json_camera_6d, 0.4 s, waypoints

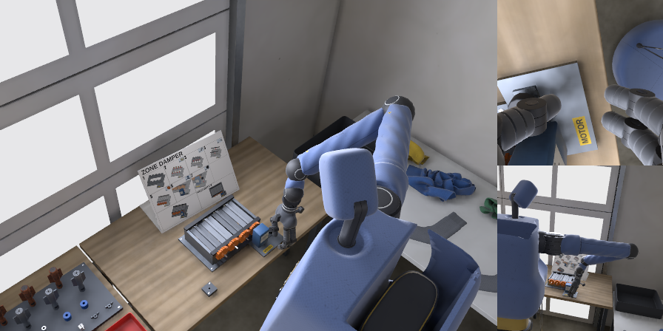R 130 307 2069, -17 76 62, 48 62 -63, 43, tips 0 -31 176, 15 34 178, -15 34 178. Base. Camera 1736, 5 -69 -72
{"arm": {"position": [0.130, 0.307, 2.069], "rotation": [0.861, -0.193, 0.470, 0.479, 0.616, -0.625], "gripper": 0.043, "thumb": [0.000, -0.031, 0.176], "index": [0.015, 0.034, 0.178], "middle": [-0.015, 0.034, 0.178]}, "base": [0.000, 0.000, 0.000]}

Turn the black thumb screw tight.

{"arm": {"position": [0.140, 0.284, 2.093], "rotation": [0.860, -0.193, 0.472, 0.481, 0.614, -0.625], "gripper": 0.048, "thumb": [0.000, -0.036, 0.177], "index": [0.015, 0.034, 0.178], "middle": [-0.015, 0.035, 0.178]}, "base": [0.000, 0.000, 0.000]}
